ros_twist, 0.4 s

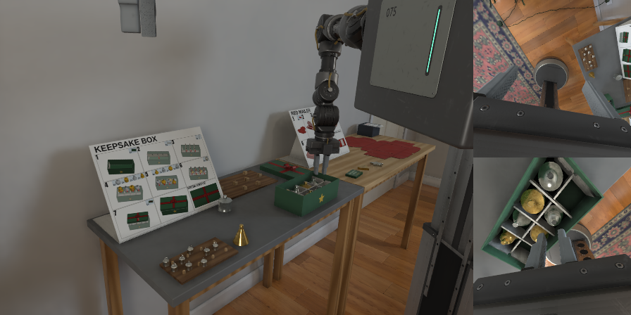R 64 -529 127, 0 0 -100, -100 -6 0, 21. L 570 117 574, 1 0 -100, 0 -100 0, 110. Base. Camera 484 586 546, -9 -95 -31, -100 9 3

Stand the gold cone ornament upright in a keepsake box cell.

right_twist: {linear: {x: 0.161, y: 0.134, z: 0.034}, angular: {x: 0.00, y: 0.00, z: 0.00}}
right_gripper: {position: 0.028}
left_twist: {linear: {x: 0.000, y: 0.001, z: 0.000}, angular: {x: 0.00, y: 0.00, z: 0.00}}
left_gripper: {position: 0.110}
cmd_vel: {linear: {x: 0.000, y: 0.000}, angular: {z: 0.000}}
